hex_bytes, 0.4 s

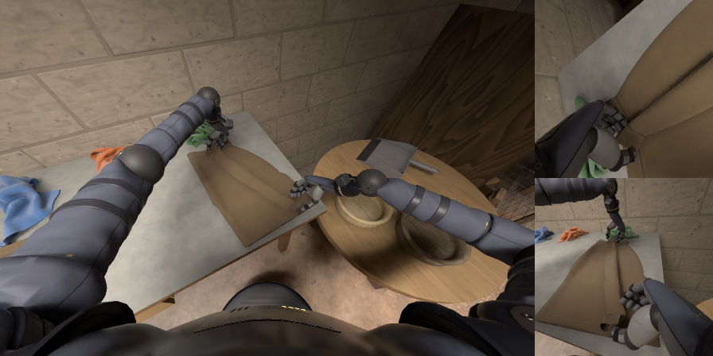R 103 520 300, -56 77 -30, -44 4 90, 41, tips 15 19 124, 21 74 125, 4 75 125, -13 75 122, -28 77 109. L -227 522 563, -51 82 -27, -50 -54 -68, 37, tips 15 -21 124, 21 -72 125, 4 -73 125, -12 -73 121, -27 -75 109. Base. Head 0 53. Camera 1364, 0 80 61, 100 0 0

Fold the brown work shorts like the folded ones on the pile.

7F48067F97F080D8069438008008008008008008008008008008008008008008008018027EA8008008009D7800800800800800800800800800800800800800800800800800800800800
